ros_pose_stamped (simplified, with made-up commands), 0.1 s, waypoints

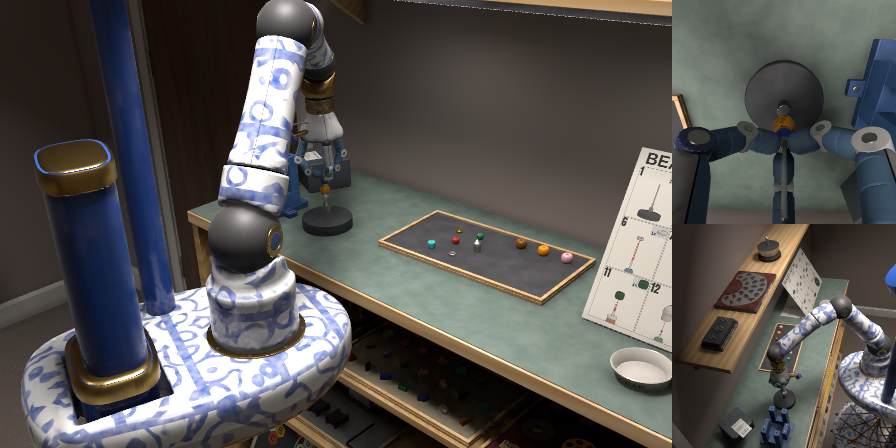R 364 388 114, 0 0 -100, 18 98 0, 9, tips 0 -12 132, 11 6 132, -11 6 132. Base. Camera -231 -987 694, 37 83 -42, 90 -43 -5
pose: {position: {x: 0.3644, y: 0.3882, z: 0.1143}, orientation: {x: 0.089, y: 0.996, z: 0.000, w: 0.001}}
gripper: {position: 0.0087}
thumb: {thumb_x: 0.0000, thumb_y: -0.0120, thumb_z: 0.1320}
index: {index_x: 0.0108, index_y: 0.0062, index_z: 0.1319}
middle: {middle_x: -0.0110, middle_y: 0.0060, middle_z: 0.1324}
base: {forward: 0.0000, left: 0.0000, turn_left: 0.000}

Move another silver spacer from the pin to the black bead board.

pose: {position: {x: 0.3648, y: 0.3885, z: 0.1736}, orientation: {x: 0.086, y: 0.996, z: -0.002, w: 0.000}}
gripper: {position: 0.0000}
thumb: {thumb_x: 0.0000, thumb_y: -0.0095, thumb_z: 0.1306}
index: {index_x: 0.0064, index_y: 0.0032, index_z: 0.1289}
middle: {middle_x: -0.0060, middle_y: 0.0031, middle_z: 0.1285}
base: {forward: -0.0001, left: 0.0000, turn_left: 0.000}
